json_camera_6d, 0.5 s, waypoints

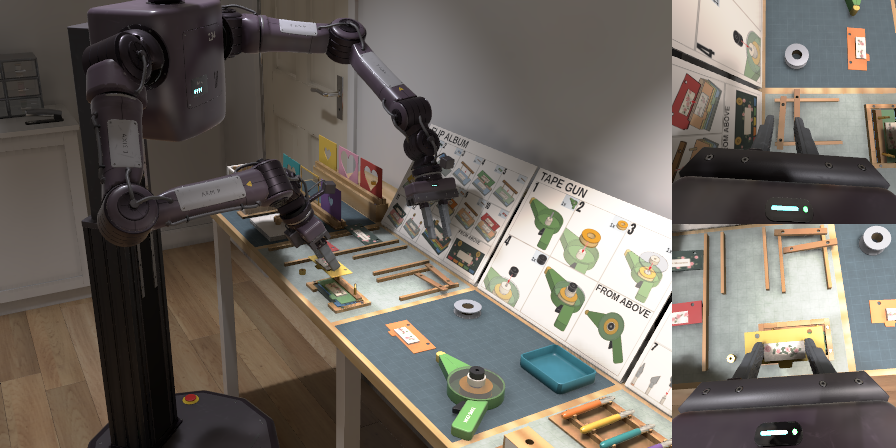R -20 76 1637, 45 72 53, 46 33 -83, 59. L 235 21 1700, 18 98 -11, -93 14 -34, 28. Camera 771, 0 -93 -38
{"right": {"position": [-0.020, 0.076, 1.637], "rotation": [0.770, -0.612, 0.181, 0.455, 0.329, -0.827], "gripper": 0.059}, "left": {"position": [0.235, 0.021, 1.700], "rotation": [0.322, -0.162, -0.933, -0.929, 0.138, -0.344], "gripper": 0.028}}

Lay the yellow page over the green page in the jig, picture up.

{"right": {"position": [-0.012, 0.098, 1.625], "rotation": [0.774, -0.609, 0.176, 0.452, 0.337, -0.826], "gripper": 0.057}, "left": {"position": [0.236, 0.020, 1.700], "rotation": [0.322, -0.162, -0.933, -0.929, 0.138, -0.344], "gripper": 0.028}}
